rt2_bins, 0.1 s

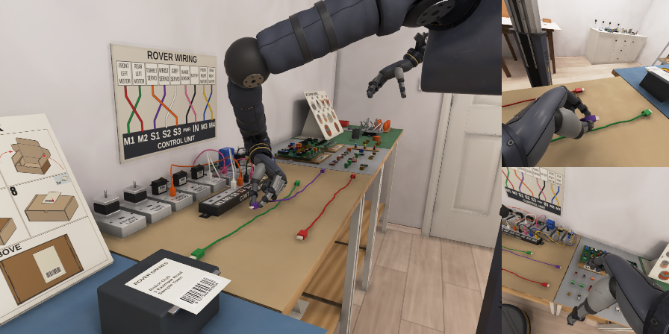R 466 -276 290, -13 31 -94, 92 39 0, 96, tips 15 -12 123, 21 106 124, 4 106 125, -13 107 122, -28 104 102. L 317 387 51, -28 64 -71, 91 41 0, 1, tips 15 -35 125, 18 -57 126, 6 -45 63, -10 -42 56, -22 -41 51. Base. Camera -299 826 335, 80 -54 -25, -55 -83 2

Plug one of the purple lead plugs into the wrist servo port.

0 128 128 128 128 128 128 0 128 128 128 128 128 128 128 128 128 128 128 128 128 128 128 128 128 137 128 128 128 255 128 128 128 128 128 128 128 128 128 128 128 128 128 128 128 128 128 128
